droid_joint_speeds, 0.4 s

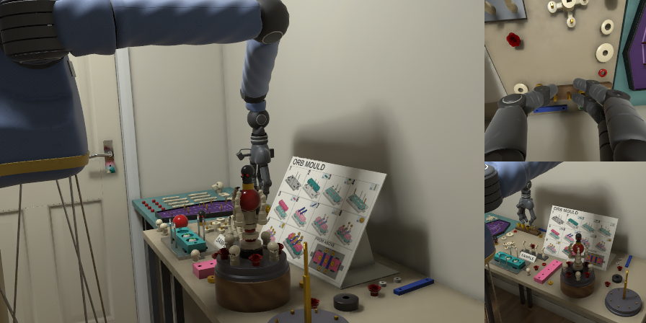R joints 94 0 -118 81 -59 7 90, 776 184 118, 3 6 -100, 12 99 6, 26, tips 0 -25 176, 15 23 178, -15 24 178. Torso joints 836. Base. Camera 50 -1443 505, 37 92 -15, 92 -38 -5

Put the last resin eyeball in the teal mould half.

[-0.15, -0.31, -0.10, -0.80, 0.07, 0.25, -0.28, 0.83, 0.000, 0.000, 0.000, 0.000, 0.000, 0.000, 0.000, 0.000, 0.000, 0.010, 0.000, 0.000, 0.000]
